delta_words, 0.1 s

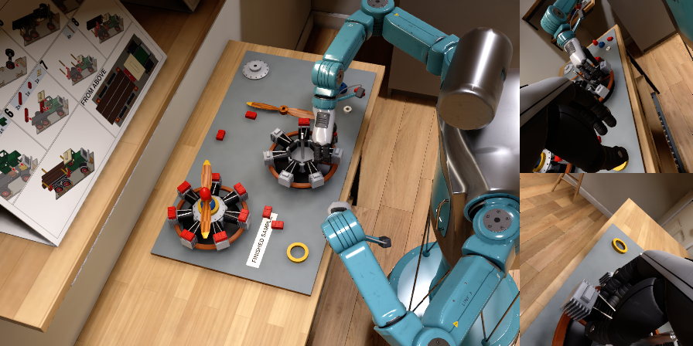R 88 1329 1029, 8 100 -1, -33 1 -94, 27, tips 15 23 124, 21 64 126, 4 66 125. L 97 1213 702, 0 100 0, 4 0 -100, 28, tips 15 -25 125, 22 -68 126, 4 -68 126. Base. Camera 1427, -6 81 59, 100 7 0

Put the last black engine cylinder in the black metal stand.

R down 6 tipright 1 close 15t503522494i499486496m500494498 L right 0 open 1t500500500i500500500m500500500 B500500500
